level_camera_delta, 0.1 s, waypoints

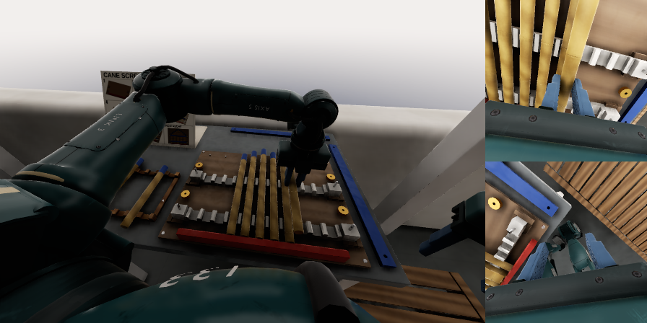R 335 288 78, -1 100 0, 69 1 -72, 61. L 139 342 297, -2 100 0, 99 2 -13, 20. Base. Head 22 42. Camera 426, 0 67 74, 100 0 0

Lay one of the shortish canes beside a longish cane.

R500500500 L526518500500500498480 B500500500 E495500
